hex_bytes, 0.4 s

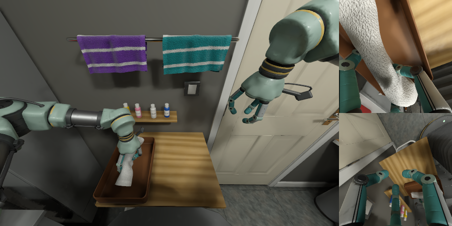R 255 228 321, 0 98 21, -87 10 -48, 36, tips 0 -26 147, 22 13 146, -22 13 147. L -175 495 320, 0 100 0, 100 0 2, 80, tips 0 -3 141, 60 -36 146, -60 -37 146. Base. Head 0 35. Camera 598, 0 58 82, 100 0 0

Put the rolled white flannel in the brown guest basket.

800800800800800800BFB8008008008008008008008008008107E08C37F97F883471C800800800800800800800800800800800800800800
